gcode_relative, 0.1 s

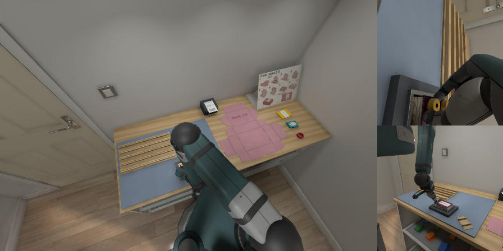R 228 347 73, 46 7 -88, -13 99 1, 8, tips 15 30 124, 15 64 125, 6 43 73. Base. Head 26 57. Camera 2 204 1023, 48 24 -84, 44 -90 0

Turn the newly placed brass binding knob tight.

G91 G1 X-0.4 Y-0.3 Z0.0 A0.0 B-2.0 C1.8 S0.0
M100 (thumb) 0.6 4.0 -2.1
M100 (index) 0.9 -4.4 -2.0
M100 (middle) 0.5 -0.2 -1.0
